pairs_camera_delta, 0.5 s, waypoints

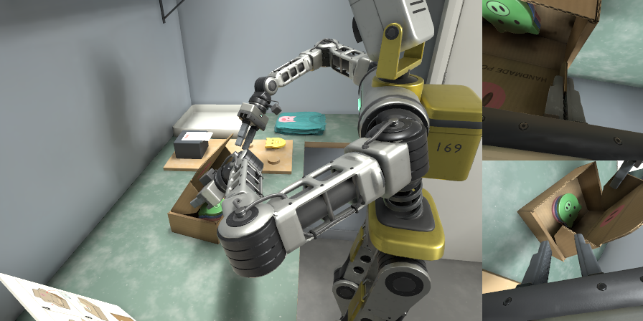R 5 -52 1029, -37 92 -9, -50 -28 -82, 33. L -120 112 861, -64 47 60, -38 49 -79, 2. Base. Camera 643, -6 -87 -50

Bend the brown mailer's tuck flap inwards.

R: position x=-11 y=-14 z=-14 rotation rx=-37.9 ry=+5.2 rz=-11.1 | L: position x=+0 y=+0 z=+1 rotation rx=-0.2 ry=+0.0 rz=-0.5 grip=-2 | base forward=+0 left=+0 turn_left=+0.0
